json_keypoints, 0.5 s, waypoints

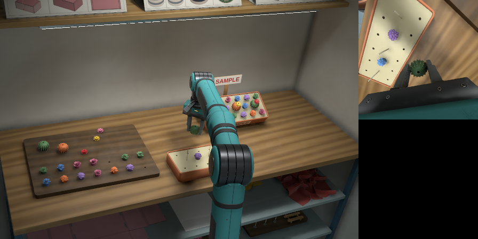R 768 -81 120, 0 1 -100, 57 82 1, 41. Base. Camera -756 440 1190, 81 -24 -54, -22 -97 10
{"arm": {"points": [768.6, -82.1, 239.8, 750.9, -106.3, 119.7, 786.0, -55.8, 120.0]}, "base": [0.0, 0.0, 0.000]}

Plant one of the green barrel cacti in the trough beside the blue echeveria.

{"arm": {"points": [696.6, -222.4, 263.8, 679.3, -246.2, 143.8, 712.8, -198.0, 143.8]}, "base": [-0.1, 0.0, 0.000]}
